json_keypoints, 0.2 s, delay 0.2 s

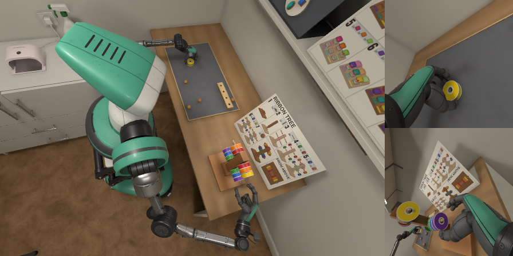R 466 -416 927, -2 100 4, 98 3 -20, 61, tips 15 9 124, 23 85 125, 6 85 125, -10 40 66, -22 39 59. L 496 481 828, 0 0 -100, -94 -35 0, 49, tips 15 -14 124, 24 -78 125, 7 -78 125, -10 -40 66, -21 -39 59. Base. Camera 100 -411 1783, 24 37 -90, 95 -30 13
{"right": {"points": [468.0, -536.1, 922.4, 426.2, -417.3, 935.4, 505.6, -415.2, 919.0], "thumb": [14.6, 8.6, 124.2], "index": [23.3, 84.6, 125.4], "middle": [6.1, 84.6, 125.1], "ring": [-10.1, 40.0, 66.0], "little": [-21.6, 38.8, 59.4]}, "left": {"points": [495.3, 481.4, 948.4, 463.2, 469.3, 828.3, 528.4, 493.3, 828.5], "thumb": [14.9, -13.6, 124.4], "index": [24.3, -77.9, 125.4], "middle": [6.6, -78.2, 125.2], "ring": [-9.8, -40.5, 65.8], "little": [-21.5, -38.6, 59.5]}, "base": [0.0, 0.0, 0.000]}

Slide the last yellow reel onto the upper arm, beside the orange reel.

{"right": {"points": [468.0, -536.2, 922.3, 426.1, -417.3, 935.4, 505.7, -415.3, 918.9], "thumb": [14.6, 8.5, 124.2], "index": [23.3, 84.8, 125.4], "middle": [6.0, 84.4, 125.1], "ring": [-10.2, 40.0, 66.2], "little": [-21.3, 38.8, 59.5]}, "left": {"points": [495.3, 481.3, 948.9, 471.0, 472.1, 828.8, 520.6, 490.4, 829.0], "thumb": [15.8, -28.1, 122.5], "index": [23.1, -73.4, 124.4], "middle": [6.6, -73.7, 124.3], "ring": [-9.8, -40.5, 62.8], "little": [-20.4, -38.6, 56.5]}}
